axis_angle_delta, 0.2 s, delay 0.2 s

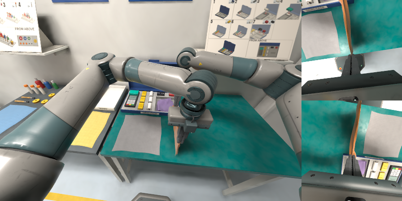R 594 -92 147, 0 1 -100, 1 100 1, 2. L 371 -91 146, 0 0 -100, -1 -100 0, 2. Base. Head 6 40. Camera 140 8 545, 76 8 -65, 11 -99 0

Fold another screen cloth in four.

right position: 0.0 0.0 -0.1; gripper: 0.0
left position: 0.0 0.0 0.0; rotation: 0.10 0.12 0.99 0.5; gripper: 0.0
base: 0.0 0.0 0.0
head: -0.1 -0.1
